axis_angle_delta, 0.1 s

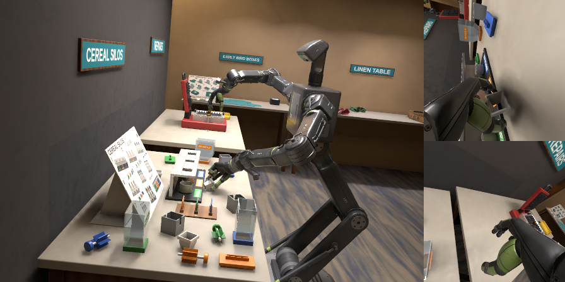R 470 -402 293, -1 0 -100, 70 -72 -1, 68, tips 15 5 125, 24 88 126, 6 88 125, -10 40 66, -22 39 60. L 465 193 28, 65 19 -74, -27 96 0, 60, tips 15 -9 124, 24 -84 125, 6 -84 125, -10 -40 66, -21 -39 59. Base. Camera 502 1838 605, -1 -97 -22, -99 -1 10

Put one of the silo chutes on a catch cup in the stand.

right position: 0.0 0.0 0.0; gripper: 6.8; thumb: 0.0 0.0 0.0; index: 0.0 0.1 0.0; ring: 0.0 0.0 0.0; little: 0.0 0.0 0.0
left position: 0.1 0.0 -0.2; gripper: 5.9; thumb: 0.0 0.1 0.0; index: 0.0 0.0 0.0; middle: 0.0 0.0 0.0; ring: 0.0 0.0 0.0; little: 0.0 0.0 0.0
base: 0.0 0.0 0.0
